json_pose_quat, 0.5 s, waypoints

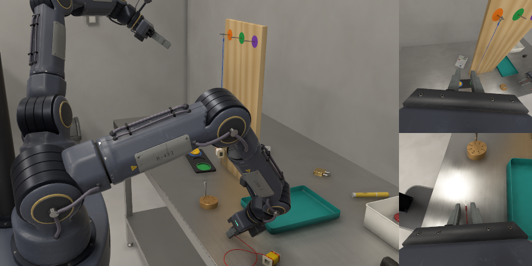R 529 13 766, -18 60 -78, 96 29 0, 23. L 495 591 1205, 78 -18 -59, -22 -98 1, 23. Camera 89 -909 1433, 32 88 -35, 94 -33 1
{"right": {"position": [0.529, 0.013, 0.766], "rotation": [0.268, -0.562, -0.757, -0.199], "gripper": 0.023}, "left": {"position": [0.495, 0.591, 1.205], "rotation": [0.052, 0.887, -0.097, 0.448], "gripper": 0.023}}

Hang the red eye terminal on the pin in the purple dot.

{"right": {"position": [0.529, 0.012, 0.766], "rotation": [0.269, -0.559, -0.759, -0.199], "gripper": 0.000}, "left": {"rotation": [0.052, 0.885, -0.099, 0.451]}}
